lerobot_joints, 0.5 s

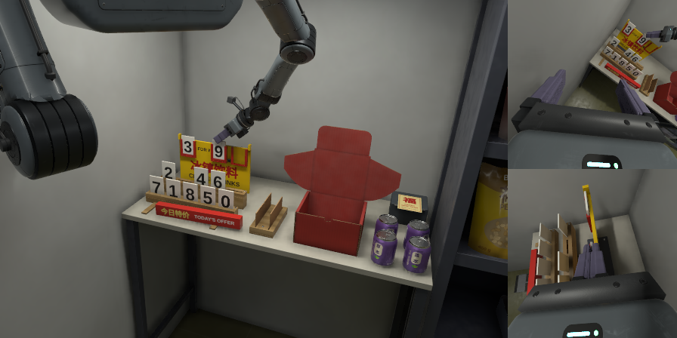R joints 10 53 -36 53 -23 26 -145, 481 -508 209, 66 38 -65, 50 -87 0, 4. L joints -42 -5 6 141 -54 -45 -162, 293 98 418, 58 -50 -64, -56 -82 13, 94. Torso joints 786. Base. Camera -708 348 711, 69 -61 -39, -65 -76 4
{"right_j1.pos": 10.1, "right_j2.pos": 52.8, "right_j3.pos": -36.3, "right_j4.pos": 52.6, "right_j5.pos": -23.3, "right_j6.pos": 25.7, "right_j7.pos": -145.4, "right_grip.pos": 4, "left_j1.pos": -42.2, "left_j2.pos": -4.8, "left_j3.pos": 5.8, "left_j4.pos": 140.5, "left_j5.pos": -53.9, "left_j6.pos": -44.7, "left_j7.pos": -161.7, "left_grip.pos": 100, "t1.pos": 785.6, "forward.pos": 0.0, "left.pos": 0.0, "turn_left.pos": 0.0}

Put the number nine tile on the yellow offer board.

{"right_j1.pos": 10.4, "right_j2.pos": 52.6, "right_j3.pos": -36.6, "right_j4.pos": 52.2, "right_j5.pos": -23.3, "right_j6.pos": 25.8, "right_j7.pos": -145.5, "right_grip.pos": 36, "left_j1.pos": -42.2, "left_j2.pos": -4.8, "left_j3.pos": 5.8, "left_j4.pos": 140.5, "left_j5.pos": -53.9, "left_j6.pos": -44.6, "left_j7.pos": -161.6, "left_grip.pos": 100, "t1.pos": 785.5, "forward.pos": 0.0, "left.pos": 0.0, "turn_left.pos": 0.0}
